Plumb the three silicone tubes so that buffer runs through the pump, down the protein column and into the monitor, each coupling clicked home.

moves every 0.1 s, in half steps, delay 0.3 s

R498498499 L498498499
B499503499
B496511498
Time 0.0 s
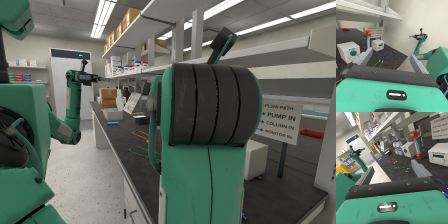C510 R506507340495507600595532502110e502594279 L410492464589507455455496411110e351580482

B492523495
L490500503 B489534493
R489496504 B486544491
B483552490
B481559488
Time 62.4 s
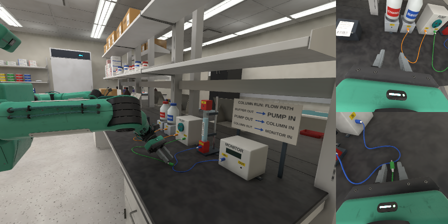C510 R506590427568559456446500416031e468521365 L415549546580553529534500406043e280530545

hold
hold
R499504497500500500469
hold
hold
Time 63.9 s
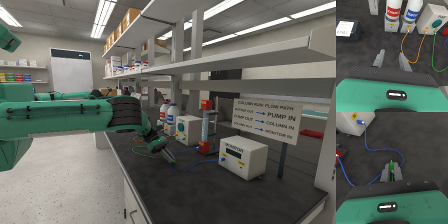C510 R509588427569559459449500414012e468519363 L415549547580553529534500406043e280530544

R523432519500464500500
R522430521500462500500
R523430524503462499500
R523430524503464499500
R524430522501464498500e495466466
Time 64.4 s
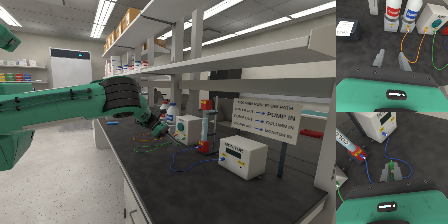C510 R515569433578559479474500403012e468506355 L415549547580553529534500406043e280530544

R524426522501462498500
R523424524500462500500
R523422524500464500500
R523422524503464499500
R524424522503462499500e495482474
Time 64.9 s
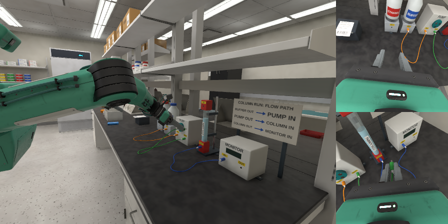C510 R522551440581559506508500400012e467497345 L415549547580553529534500406043e280530544

R524428522501464498500
R529440522501472498500
R535460524501482498500
R536480522
R532492517
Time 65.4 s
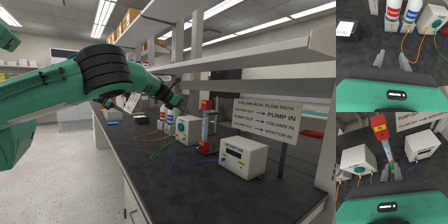C510 R528531447574559532540500408012e466491337 L415549546580553529534500406043e280530544

R519498507
hold
hold
hold
hold
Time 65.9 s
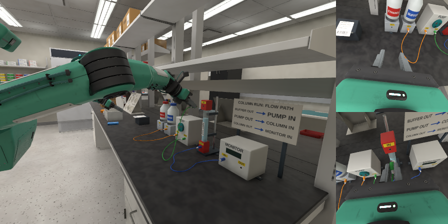C510 R537526452571559538547500412012e466492342 L415549547580553529534500406043e280530544

hold
R511498505502498501500
R525498513
R534500517500498500500
R535500519
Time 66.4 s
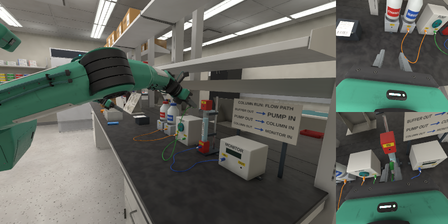C510 R537526452571558538547500412012e466492342 L415549547580553529534500406043e280530544

R529498513
R520496510
R517496506
R517500506
R521500508
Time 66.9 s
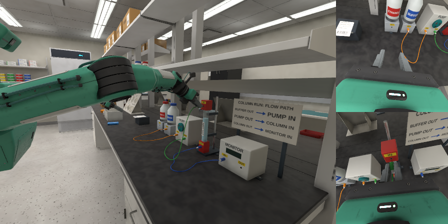C510 R545526457571559539549500413012e466495349 L415549547580553529534500406043e280530544

R525502509
R524502507
hold
hold
hold
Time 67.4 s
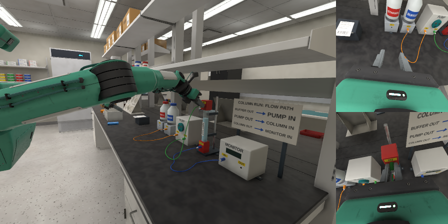C510 R548526459570560539549500413013e466497354 L415549546580553529534500406043e280530544

R507500500e497496501
R502500497
R499498494
R498498496
R498498496
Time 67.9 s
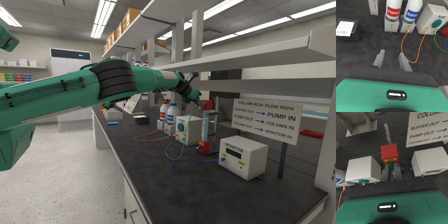C510 R548526459570559539549500413012e466497355 L415549546580553529534500406043e280530545

hold
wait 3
R497496493
R495496492
hold
hold
